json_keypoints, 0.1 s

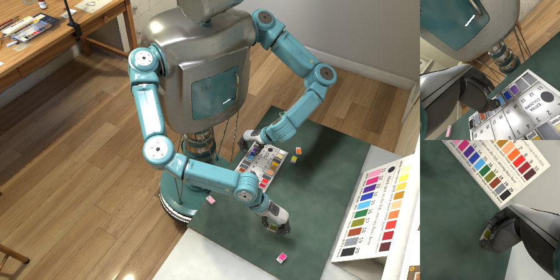R 625 -79 58, 0 0 -100, 80 60 0, 27, tips 15 27 124, 21 68 125, 4 69 125. L 330 49 66, 0 -1 -100, 89 46 0, 25, tips 15 -27 124, 21 -67 125, 4 -67 126. Base. Camera 964 -546 1102, -56 35 -75, 53 85 1
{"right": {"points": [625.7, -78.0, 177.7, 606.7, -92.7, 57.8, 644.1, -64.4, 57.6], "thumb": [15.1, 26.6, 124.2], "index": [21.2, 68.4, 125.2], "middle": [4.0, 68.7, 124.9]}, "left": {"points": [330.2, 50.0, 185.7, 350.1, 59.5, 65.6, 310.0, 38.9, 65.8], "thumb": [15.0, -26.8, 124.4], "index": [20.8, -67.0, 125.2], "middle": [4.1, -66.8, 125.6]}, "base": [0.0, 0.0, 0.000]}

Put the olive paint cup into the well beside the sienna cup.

{"right": {"points": [600.3, -71.5, 183.7, 587.4, -80.8, 63.7, 613.7, -61.6, 63.8], "thumb": [16.1, 37.6, 121.2], "index": [21.2, 60.4, 123.2], "middle": [4.0, 64.7, 123.9]}, "left": {"points": [339.0, 62.3, 188.7, 365.2, 80.9, 68.8, 313.6, 43.9, 68.6], "thumb": [15.1, -17.3, 124.6], "index": [20.8, -76.2, 126.0], "middle": [4.1, -76.0, 125.5]}, "base": [0.1, -0.1, 0.000]}
